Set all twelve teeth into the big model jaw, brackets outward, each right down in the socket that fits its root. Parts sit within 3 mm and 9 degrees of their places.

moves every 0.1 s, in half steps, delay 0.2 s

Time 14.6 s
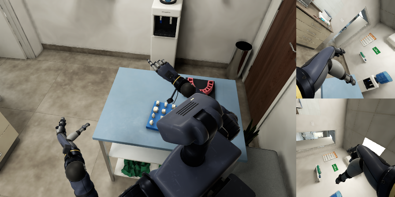C549 R516694472464538585429429502072t515488623i515606624m506544575r490540567l479539560e615738419 L424690383525505597597495475096t515512623i521394624m504394625r487393622l472396602e460757295

R535632470432506481500e519514467
R533614462441506482500e516510470
R531594458450504482500e515506476
R529574462459504486500e513504480
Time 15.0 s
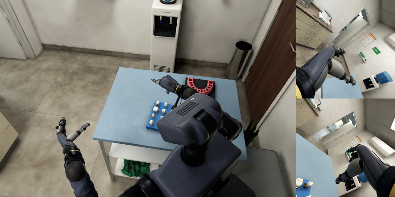C549 R523725466475579556422449537072t515488623i515606624m506544575r490540567l479539560e620741410 L424690383525505597597495475096t515512623i521394624m504394625r487393622l472396602e460757295

R524558466467502489500e511504483
R520542472475502491500e507502488
R514528481483502494500e506500494
R506514490490500496500e501500498
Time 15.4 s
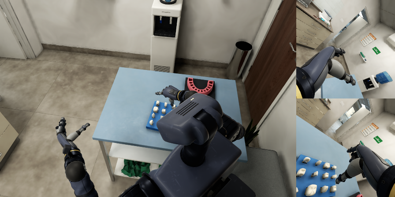C549 R529739457483592534420467549072t515488623i515606624m506544575r490540567l479539560e622742406 L424690383525505597597495475096t515512623i521394624m504394625r487393622l472396602e460757295

R502504497497500498500
R500500500
hold
hold
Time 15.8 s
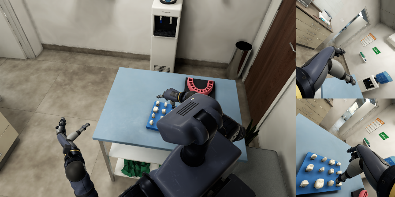C549 R530741456485594531419470551072t515488623i515606624m506544575r490540567l479539560e623742406 L424690383525505597597495475096t515512623i521394624m504394625r487393622l472396602e460757295

R504506498498496499500t500506502i500494502
R510512495498492496500t500512502i500489502
R517522492494486494500t500511501i500488501
R520530491493482493500t500511500i500489500
R521538489491482492500t500509499i500490499
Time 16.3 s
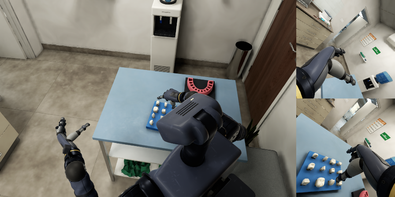C549 R531743455486595529417473548058t515496625i515596626m506544575r490540567l479539560e626740405 L424690383525505597597495475096t515512623i521394624m504394625r487393622l472396602e460757295

R521544489493482493500t500510500i500489500
R522550488493480493500t500502500i500499500
R522554488494482491500t500509500i500491500m500500499r500500498l500500499
R519556488494484491500t500502500i500496500m501500500r500500499l501500500
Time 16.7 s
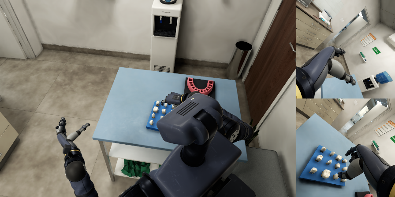C549 R536752452487597521409480538040t515508625i515583625m506544575r490540567l479539560e633735402 L424690383525505597597495475096t515512623i521394624m504394625r487393622l472396602e460757295

R515552491495486492500t500503500l500500501
R510538495496490495500t500503500i500496500l500500501
R504522498t501514498i501485498m500500497r500501498l500500498
R500510500t500502500i500498500m499500500r500501500l500500499
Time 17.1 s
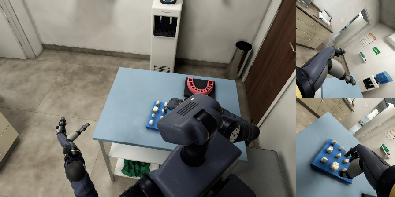C549 R540763450491598516405487528034t515512625i515579626m507544574r490540566l479539560e636733401 L424690383525505597597495475096t515512623i521394624m504394625r487393622l472396602e460757295

R500504500i499506500r500500501
Rl500500501
hold
R500500500
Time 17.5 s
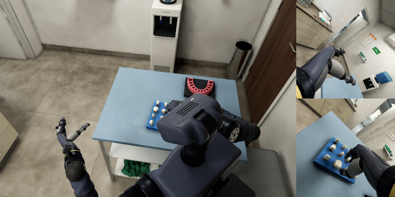C549 R540765450491598515404487527029t515516625i515576625m506544574r490540566l479539559e636733400 L424690383525505597597495475096t515512623i521394624m504394625r487393622l472396602e460757295

hold
R500502500t500506500i500496500
R497514501i500495500
R494526501t500506500i500495500
R494532501t500505500i500495500
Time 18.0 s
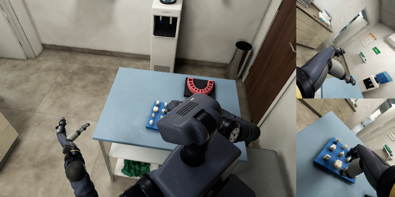C549 R540766450491598515404487527026t515519625i515576625m506544574r490540566l478539559e636734400 L424690383525505597597495475096t515512623i521394624m504394625r487393622l472396602e460757295

R496532500t500505500i500495500
R498526499t500505500i500495500
R498518499t500500499i500495500
R500508500i500495500
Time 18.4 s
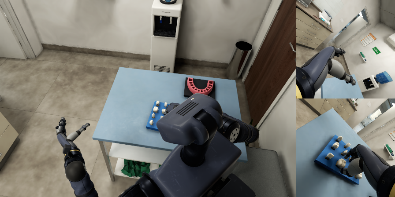C549 R539773450491598515404487527018t515524625i515571625m506543574r490540566l478539559e635736398 L424690383525505597597495475096t515512623i521394624m504394625r487393622l472396602e460757295

Rt500505499i500497499
Rt501514498i501492498m500500498r500500498l501500498
Rt502520496i502486496m500500497r500500497
R500492500t501520495i502483495m500500497r500500497l501500497
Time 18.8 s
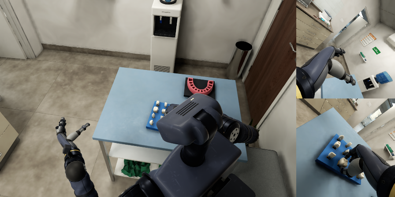C549 R539774450491598515404487527016t515525624i515568625m506544574r490540566l479539559e635736398 L424690383525505597597495475096t515512623i521394624m504394625r487393622l472396602e460757295

R499482502i502482495m500500497r500500497
R499468502m500500497r500500497l501500498
R501456503500502500500m500500497r500500497l500500498e502494508
R511444512500510500500m500500497r500500497l500500498
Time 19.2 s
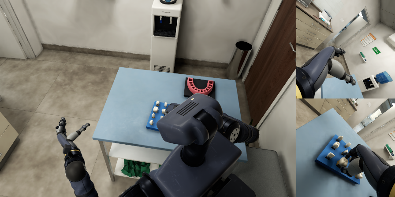C549 R539770450491598515405487527015t515526624i515568625m506544570r490540562l479539556e635735399 L424690383525505597597495475096t515512623i521394624m504394625r487393622l472396602e460757295

R528440527500520500500
R552450552500530500500i503483495m500500497r500501497l500501498
R572466574500538500500
R583484586500544500500m500500497l500501498
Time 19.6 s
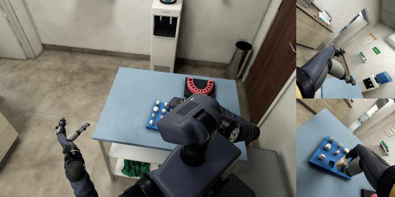C549 R545759456493598516409487539015t515526624i515568625m506544566r491540559l479539553e637732400 L424690382525505597597495475096t515512623i521394624m504394625r487393622l472396602e460757295

R586492589500548500500m500501498r499501499
R586488589500550500500
R584480588501552498500
R582476587501554498500t502519495r500501499l500501499
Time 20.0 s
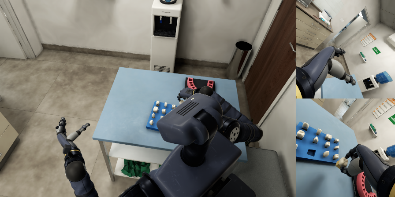C549 R563755475498598517428487568015t515526624i515568625m506545563r490541557l478540552e638732398 L424690383525505597597495475096t515512623i521394624m504394625r487393622l472396602e460757295

R582474587501554498500
R584480588501554498500
R586486589501554498500
R586494589501552498500
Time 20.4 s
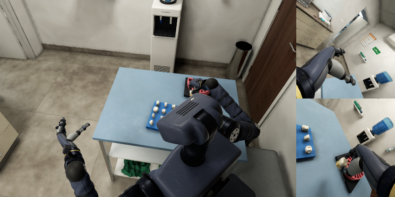C549 R582751493505599516459487590015t515526624i515568625m506545563r490542556l478541551e635732404 L424690383525505597597495475096t515512623i521394624m504394625r487393622l472396602e460757295

R586498589501552498500
R584500591501550498500
R584498591501546498500
R580500583501542498500
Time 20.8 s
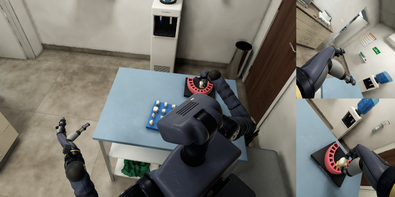C549 R600750512511599513496488599015t515526624i515568625m506545563r490542556l478541551e631729413 L424690383525505597597495475096t515512623i521394624m504394625r487393622l472396602e460757295

R572502576501536498500
R559504561502526497500
R543508544502518497500
R523512524503510499500
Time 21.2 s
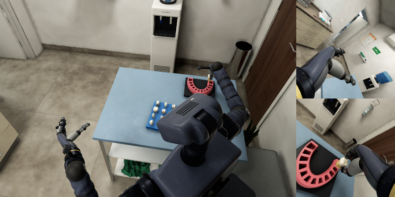C549 R616750528514599509521488597015t515526624i515568625m506545563r490542556l478541551e625724424 L424690383525505597597495475096t515512623i521394624m504394625r487393622l472396602e460757295

R506512509
R499510502501500498500
hold
hold
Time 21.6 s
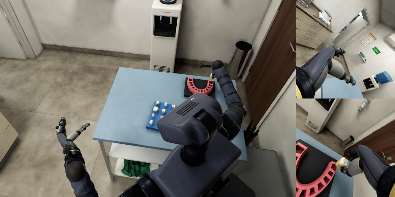C549 R619753531515598509526487596015t515526624i515568625m506545563r490542556l478541551e623723426 L424690383525505597597495475096t515512623i521394624m504394625r487393622l472396602e460757295

hold
R500512493509502501500
R502522489514504504500
R502530489511504502500
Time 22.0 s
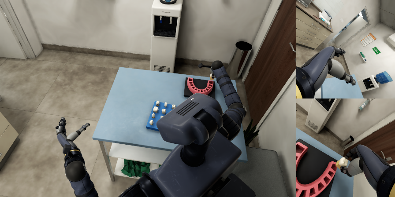C549 R619754531515598512526485595015t515526624i515568625m506545563r490542556l478541551e624725425 L424690383525505597597495475096t515512623i521394624m504394625r487393622l472396602e460757295

R502528497
R500528500t503519494r500501500
R500522500
R498518499
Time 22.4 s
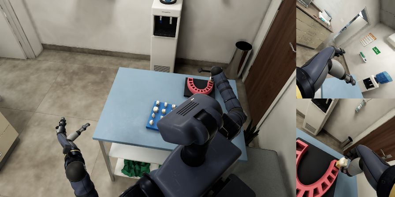C549 R619760530514598516528481594015t515526624i515568625m506545563r490542556l478541551e623729421 L424690383525505597597495475096t515512623i521394624m504394625r487393622l472396602e460757295

R500518500502500501500
R500520500
R499528497
R498528499
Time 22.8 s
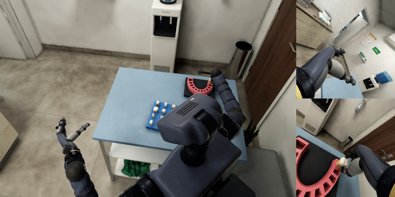C549 R619763530514598517528480594014t515527624i515569625m506545563r490543556l478541551e623730421 L424690382525505597597495475096t515512623i521394624m504394625r487393622l472396602e460757295

R498518499
hold
hold
Rt503517495
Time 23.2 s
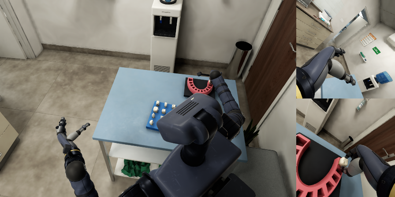C549 R619767530514598517528480594014t514528624i515569625m506545563r490543556l478541551e622731420 L424690382525505597597495475096t515512623i521394624m504394625r487393622l472396602e460757295

hold
Rt503513497i502486497
Rt501504499i501495499
R498502499t500499500i500501500
R498500499t500498500i500502500
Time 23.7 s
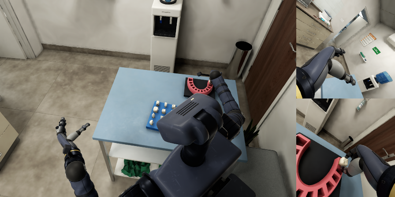C549 R619767530514598517528480594014t514528624i515569625m506545563r490543556l478541551e622731420 L424690383525505597597495475096t515512623i521394624m504394625r487393622l472396602e460757295

R498498499t500496500i500502500
R500494500t500495500i500503500
R500486500t501489501i500508500m500499505r500499502l500499503
R498470496i500506500m500500506r500498506
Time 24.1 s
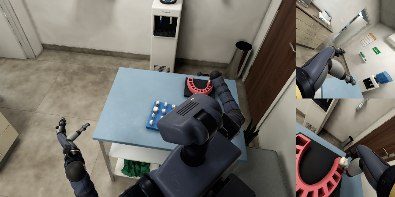C549 R619767530514598517528480594019t514525624i515573626m506545563r490543556l478541551e622731420 L424690383525505597597495475096t515512623i521394624m504394625r487393622l472396602e460757295

R489458491498498499500m500500506r500499504l501498506
R473458483498484499500m500500506l501499503
R455466474497466501500m500499505r500500502e533486485
R440478464496454500500l500500502
